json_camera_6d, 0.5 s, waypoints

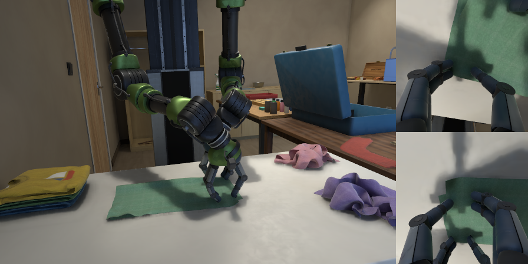R 76 169 693, 5 97 24, -98 10 -20, 32, tips 0 -25 146, 12 24 147, -12 24 146. L 64 141 811, 5 97 24, -92 13 -37, 32, tips 0 25 146, 12 -24 146, -12 -24 146. Base. Camera 1149, -4 -97 -24
{"right": {"position": [0.076, 0.169, 0.693], "rotation": [0.214, 0.222, -0.951, -0.976, 0.097, -0.197], "gripper": 0.032, "thumb": [0.000, -0.025, 0.146], "index": [0.012, 0.024, 0.147], "middle": [-0.012, 0.024, 0.146]}, "left": {"position": [0.064, 0.141, 0.811], "rotation": [0.387, 0.203, -0.899, -0.921, 0.133, -0.367], "gripper": 0.032, "thumb": [0.000, 0.025, 0.146], "index": [0.012, -0.024, 0.146], "middle": [-0.012, -0.024, 0.146]}, "base": [0.000, 0.000, 0.000]}

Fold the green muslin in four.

{"right": {"position": [0.072, 0.172, 0.693], "rotation": [0.213, 0.224, -0.951, -0.976, 0.095, -0.196], "gripper": 0.022, "thumb": [0.000, -0.020, 0.145], "index": [0.012, 0.019, 0.146], "middle": [-0.012, 0.020, 0.146]}, "left": {"position": [0.061, 0.144, 0.810], "rotation": [0.387, 0.205, -0.899, -0.921, 0.133, -0.366], "gripper": 0.022, "thumb": [0.000, 0.020, 0.146], "index": [0.012, -0.020, 0.146], "middle": [-0.012, -0.019, 0.146]}, "base": [0.000, 0.000, 0.000]}
